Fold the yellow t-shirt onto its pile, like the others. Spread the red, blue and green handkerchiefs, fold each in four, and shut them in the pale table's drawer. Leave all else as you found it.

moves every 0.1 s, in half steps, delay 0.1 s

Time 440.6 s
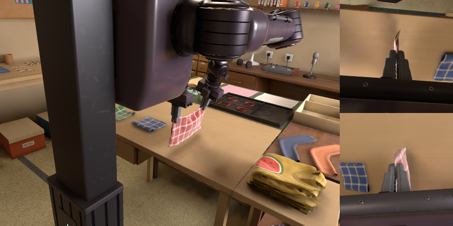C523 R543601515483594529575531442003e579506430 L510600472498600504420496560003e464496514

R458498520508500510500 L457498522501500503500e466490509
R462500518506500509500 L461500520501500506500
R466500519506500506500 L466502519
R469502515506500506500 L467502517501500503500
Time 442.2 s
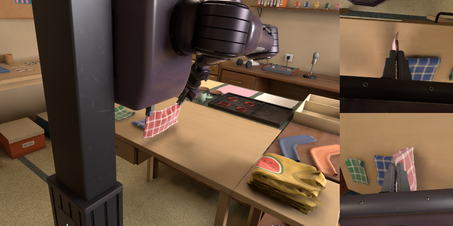C523 R518603529467585540568551448003e570516437 L486602486491599506421489560003e442494519

hold
hold
L502498497
hold
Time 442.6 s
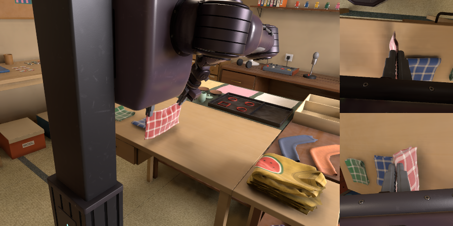C523 R518603529467585540568551448003e570516437 L485602486491599506421489560003e442494519

hold
hold
hold
hold
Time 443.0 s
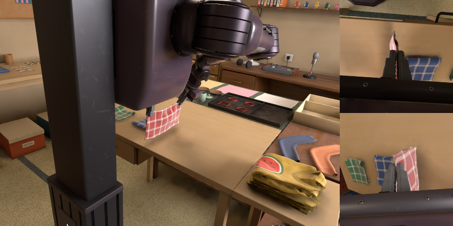C523 R518603529467585540568551448003e570516437 L486602486491599506421489560003e442494519

hold
hold
hold
hold
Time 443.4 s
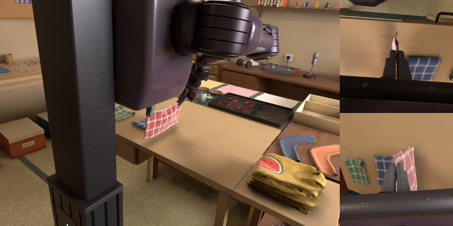C523 R518603529467585540568551448003e570516437 L486602486491599506421489560003e442494519

hold
hold
hold
hold
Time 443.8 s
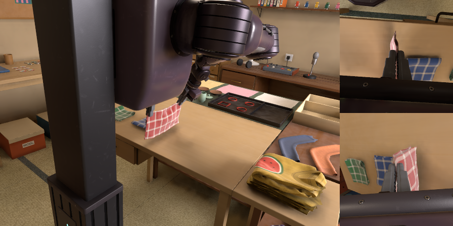C523 R518603529467585540568551448003e570516437 L486602486491599506421489560003e442494519

hold
hold
hold
hold
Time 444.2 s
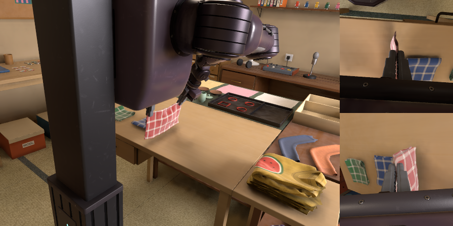C523 R518603529467585540568551448003e570516437 L486602486491599506421489560003e442494519

hold
hold
hold
hold
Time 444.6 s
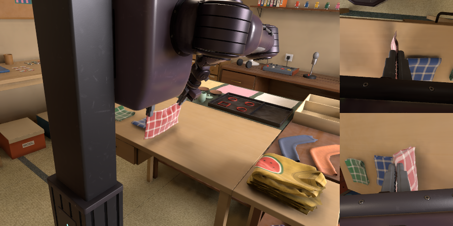C523 R518603529467585540568551448003e570516437 L486602486491599506421489560003e442494519

R505502492 L503506492503500499500
R512506489 L509512487
R515508488502500501500e507500497 L511512486
R515508488 L513512484503498502500
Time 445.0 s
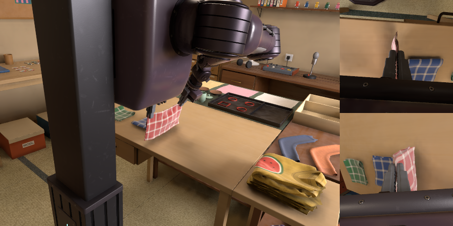C523 R520604528466585540568552448003e571516436 L487604484491599507421489560003e445496518

R515512484500498500500 L514514483e545510493
R519516479498498499500 L518516480503500502500e548508493
R521516478497498498500 L521518478502500504500
R521516478496498499500 L521518478502500504500
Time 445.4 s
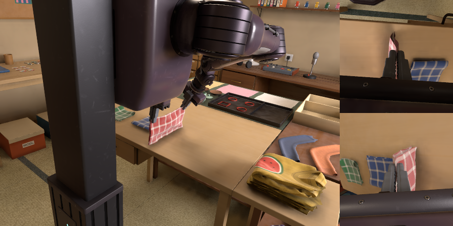C523 R524608524466586539569550448003e574516434 L491608480489599509421486559003e456499517

R523518479496498499500 L523516479503500502500
R521518478 L520518480503500502500
R520518477497500498500 L519520479504500505500
R520522480494500498500 L519520479
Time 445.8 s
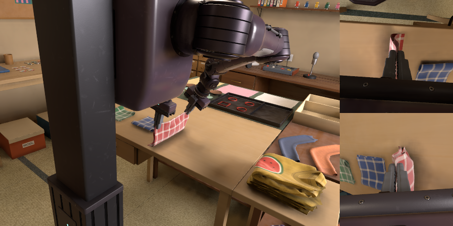C523 R529612520467587536570548447003e576517431 L496612476486598511421482559003e466503514

R519522479494498498500 L519522479502500504500
R518522480497498498500 L519522481502500504500
R518522480497498498500 L518522480503500502500
R518522480494498498500 L518522480503502502500
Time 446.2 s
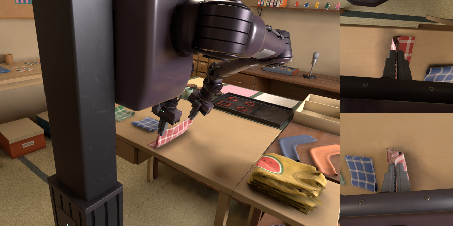C523 R533617516468589532571545447003e577519431 L500617472483598513421479558003e475508510

R516522479 L516522482503502502500
R514520483497500498500 L515520484502500501500
R515518484497500498500 L514520483
R515520484496498499500 L513520484502500501500
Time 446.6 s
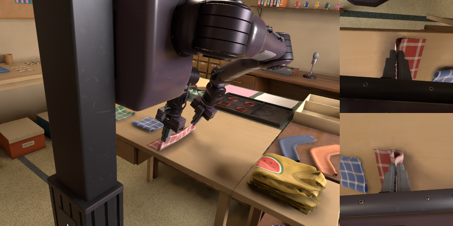C523 R537622513468590529572543446003e577521430 L504622469482597514422477558003e480512506

R514522483496498499500 L513522484
R512520482496498499500 L514520485502500501500
R511516486 L511516486
R508512488497500498500 L508512488502500501500
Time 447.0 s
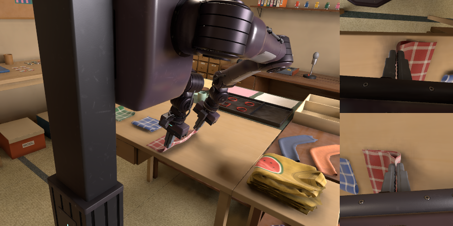C523 R540627509468591526573541445003e577523429 L507627466481597515422476558003e485516502

R505510489 L505512489
R505512489497500498500 L505512489
R508512488 L507512490502500501500
R507510490498498499500 L508512491
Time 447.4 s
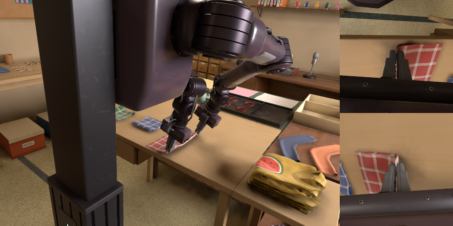C523 R542630507469592523574539444003e577523429 L509630464480597516423474558003e488519499

R505506492 L503506492
R501502496498500499500
R497498498 L498500499
hold
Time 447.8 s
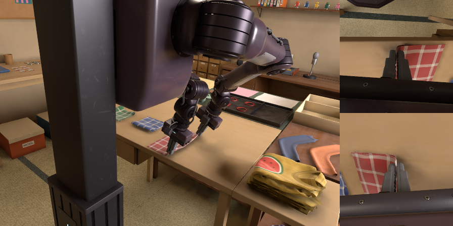C523 R542631506470593522574538444003e576524429 L509631463480597516423474558003e488520498

L498498499
hold
R496500495 L498498496
R493500488 L495500490
R491500485 L491500485497500501500
